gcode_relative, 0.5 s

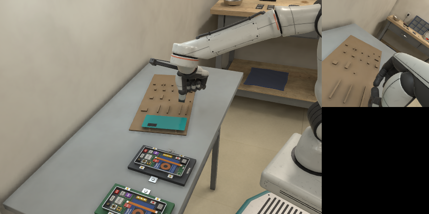R 549 160 58, 9 3 -100, 38 -92 1, 0, tips 24 54 155, 26 79 157, 9 63 97, -14 58 87, -30 57 78. Base. Camera -74 927 706, 58 -58 -57, -74 -67 -5

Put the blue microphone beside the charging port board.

G91 G1 X-67.4 Y92.1 Z2.4 A-0.4 B0.0 C-2.5 S0.0
